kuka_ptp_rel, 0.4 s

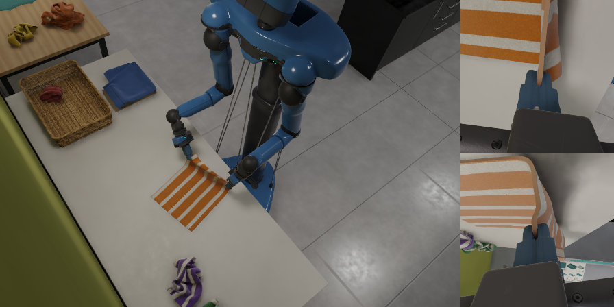R joints 8 -18 111 44 -89 78, 355 -98 892, 16 68 -72, -98 0 -22, 4. L joints 1 -23 127 15 -91 -91, 337 162 905, 22 -26 -94, -97 0 -22, 3. Torso joints 762. Base. Camera 1088 695 2554, -45 -33 -83, -68 73 8

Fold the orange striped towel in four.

R: PTP_REL {A1 -1.34, A2 9.16, A3 -4.49, A4 -0.46, A5 -4.83, A6 6.89}
R: GRIP(5.6)
L: PTP_REL {A1 -0.73, A2 11.74, A3 -5.35, A4 0.21, A5 -9.40, A6 3.44}
L: GRIP(0.0)
